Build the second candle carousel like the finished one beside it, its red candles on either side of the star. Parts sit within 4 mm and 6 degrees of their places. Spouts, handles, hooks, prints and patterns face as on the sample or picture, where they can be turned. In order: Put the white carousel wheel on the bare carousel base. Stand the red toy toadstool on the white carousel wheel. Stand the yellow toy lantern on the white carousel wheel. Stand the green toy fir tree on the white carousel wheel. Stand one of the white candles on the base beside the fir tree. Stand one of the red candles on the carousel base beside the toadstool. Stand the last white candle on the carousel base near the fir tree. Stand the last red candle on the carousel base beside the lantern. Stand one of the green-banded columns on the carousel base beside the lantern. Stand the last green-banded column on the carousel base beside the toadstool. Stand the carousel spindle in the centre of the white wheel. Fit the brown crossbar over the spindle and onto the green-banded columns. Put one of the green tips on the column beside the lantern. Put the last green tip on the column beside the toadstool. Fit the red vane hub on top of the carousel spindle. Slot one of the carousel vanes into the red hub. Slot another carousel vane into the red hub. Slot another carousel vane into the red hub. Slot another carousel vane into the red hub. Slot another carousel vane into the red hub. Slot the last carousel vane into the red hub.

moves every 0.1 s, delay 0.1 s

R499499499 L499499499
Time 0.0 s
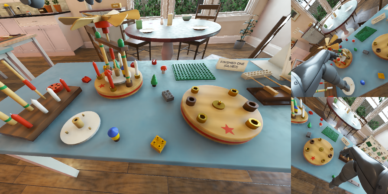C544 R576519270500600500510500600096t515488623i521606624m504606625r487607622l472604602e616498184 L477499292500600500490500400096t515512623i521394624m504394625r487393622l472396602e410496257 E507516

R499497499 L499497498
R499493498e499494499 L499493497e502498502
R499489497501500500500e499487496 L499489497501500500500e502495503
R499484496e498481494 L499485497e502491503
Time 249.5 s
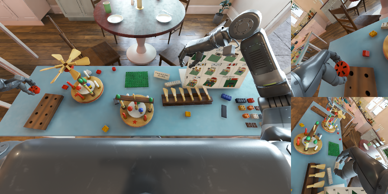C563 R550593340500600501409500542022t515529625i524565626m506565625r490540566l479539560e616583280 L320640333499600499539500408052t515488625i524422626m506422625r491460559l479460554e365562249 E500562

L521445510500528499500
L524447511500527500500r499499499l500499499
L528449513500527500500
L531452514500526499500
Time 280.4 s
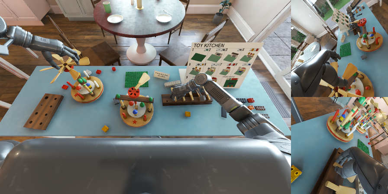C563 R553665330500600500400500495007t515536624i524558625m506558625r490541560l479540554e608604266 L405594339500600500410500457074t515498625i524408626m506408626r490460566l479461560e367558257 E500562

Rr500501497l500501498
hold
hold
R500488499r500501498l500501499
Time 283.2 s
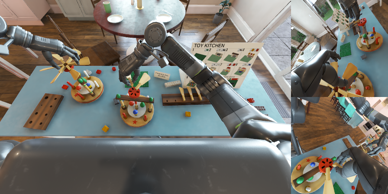C563 R483600317495600501409496459007t515536624i524558625m506558625r490542556l478542551e569588305 L405594339500600500410500457074t515498625i524408626m506408626r490460566l479461560e367558257 E500562

R502506499
R501502499
hold
hold
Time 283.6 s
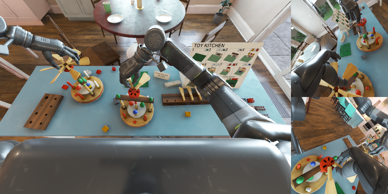C563 R483603317494600502409496459007t515536624i523558625m506558625r490543556l478542551e570591304 L405594339500600500410500457074t515498625i524408626m506408626r490460566l479461560e367558257 E500562

hold
hold
hold
hold
R502499498
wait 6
R501500499499499500500
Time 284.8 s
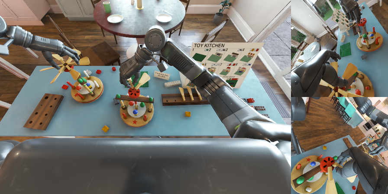C563 R483603317494600502409496459007t515536624i523558625m506558625r490543556l478542551e570591304 L405594339500600500410500457074t515498625i524408626m506408626r490460566l479461560e367558257 E500562

R501501499498499499500
R501502500499499499500
R501502500
R502502499
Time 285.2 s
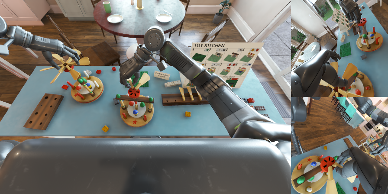C563 R483604317495600500409496458007t515536624i523558625m506558625r490543556l478542551e569591304 L405594339500600500410500457074t515498625i524408626m506408626r490460566l479461560e367558257 E500562

R502503499
R501503499
R501502499
R501501498
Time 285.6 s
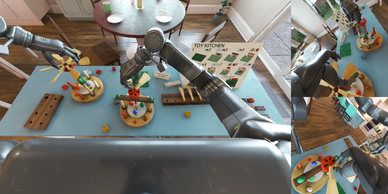C563 R483605317495600501409496458007t514536624i523558625m506558625r490543556l478542551e570591303 L405594339500600500410500457074t515498625i524408626m506408626r490460566l479461560e367558257 E500562

hold
R501501499
hold
R501500499
R501498499
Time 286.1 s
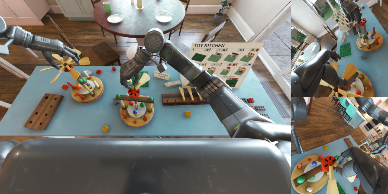C563 R483605317495600500409496458007t514536624i523558625m506558625r490543556l478542551e570591303 L405594339500600500410500457074t515498625i524408626m506408626r490460566l479461560e367558257 E500562

R501496499
R501494499
R501493499
hold
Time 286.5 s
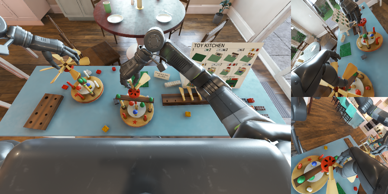C563 R483604317495600500409496458007t514536624i523558625m506558625r490543556l478542551e569591303 L405594339500600500410500457074t515498625i524408626m506408626r490460566l479461560e367558257 E500562

hold
Rt501518493m500490495
hold
hold
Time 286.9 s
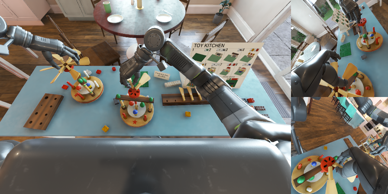C563 R483603317495600500409496458007t514536624i523558625m507558625r490543556l478542551e569591304 L405594339500600500410500457074t515498625i524408626m506408626r490460566l479461560e367558257 E500562

R502499499499501501500
hold
R501500500
R500501500
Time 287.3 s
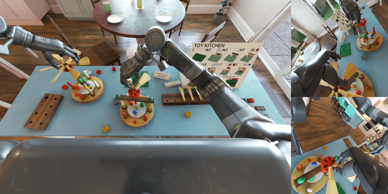C563 R483604317495600500409495459007t514536624i523558625m507558625r490543556l478542551e570591303 L405594339500600500410500457074t515498625i524408626m506408626r490460566l479461560e367558257 E500562

R500503500
R501503499
R501502499
R501502499
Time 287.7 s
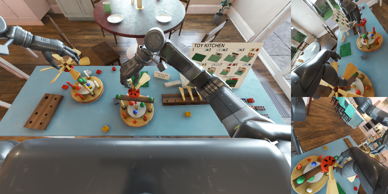C563 R483605318494600499409495459007t514536624i523558625m507558625r490543556l478542551e570591303 L405594339500600500410500457074t515498625i524408626m506408626r490460566l479461560e367558257 E500562

R501502499
hold
hold
hold
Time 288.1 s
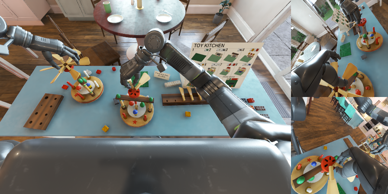C563 R483605318494600500409495459007t514536624i523558625m507558625r490543556l478542551e570592303 L405594339500600500410500457074t515498625i524408626m506408626r490460566l479461560e367558257 E500562

R502502499500501500500
R502504499
R502505499
R502506499
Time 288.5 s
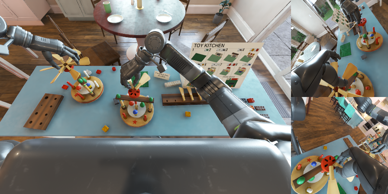C563 R483606318494600499409494459007t514536624i523558625m507558625r490543556l478542551e570592303 L405594339500600500410500457074t515498625i524408626m506408626r490460566l479461560e367558257 E500562

R502507499
R502507499
R501506499
R502506499499500499500
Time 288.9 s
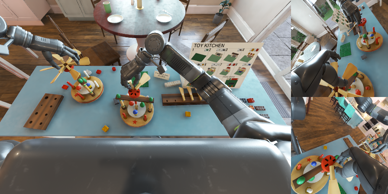C563 R483607318494600500409494459006t514536623i523557625m507558625r490543556l478542551e570593302 L405594339500600501410500457074t515498625i524408626m506408626r490460566l479461560e367559257 E500562

hold
hold
Rt502518494i500492497m498489495
hold
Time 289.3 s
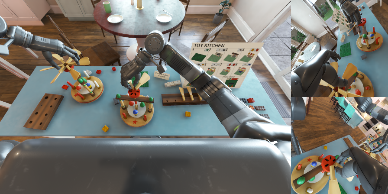C563 R483607318494600499409494460006t514536623i523557625m507558625r490543556l478542551e570593302 L405594339500600500410500457074t515498625i524408626m506408626r490460566l479461560e367559257 E500562

Rt502516494i499493497m499490495
R501502498t501508498i499497499m500496498
R500499498t500500499i499500500m501500500
R499498500t500499500i499501500m501501500
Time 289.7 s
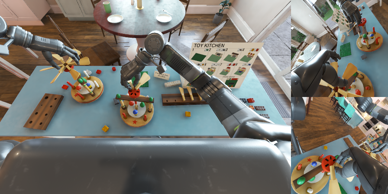C563 R483607318495600499409494460008t514535624i524558625m506558625r490543556l478542551e570593302 L405594339500600500410500457074t515498625i524408626m506408626r490460566l479461560e367558257 E500562

R499498504t500499500i500502500m501502500
R501498505501504500500t500499500i500503500m500502500
R503498503501510500500t500498500i500503500m500503500
R506499501500517500500m500502500
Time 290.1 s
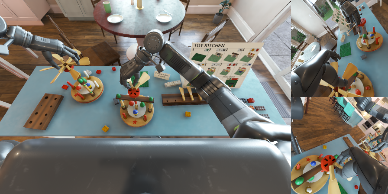C563 R482607319495600499407495463012t514533624i523561625m506561625r490543556l478542551e569592303 L405594339500600500410500457074t515498625i524408626m506408626r490460566l479461560e367558257 E500562

R508498500500522501500r500500501l500500501
R509499500500525500500
R510499499500528500500
R510499498500529500500
